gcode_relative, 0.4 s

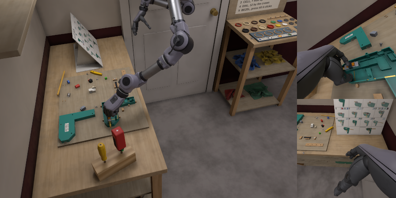R 223 -63 1049, -37 44 -82, 92 6 -39, 96, tips 15 -12 123, 26 105 124, 5 106 125, -16 106 122, -40 102 103. L 309 650 919, 6 2 -100, -79 -61 -6, 13, tips 15 -25 124, 22 -64 123, 5 -44 74, -11 -40 66, -27 -38 59. Base. Camera -9 1506 1846, 10 -73 -68, -99 -10 -4

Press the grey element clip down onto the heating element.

T2 G91 G1 X0.9 Y0.0 Z-4.5 A0.0 B0.0 C0.0 S19.2
T2 M100 (index) 0.1 -3.9 1.7
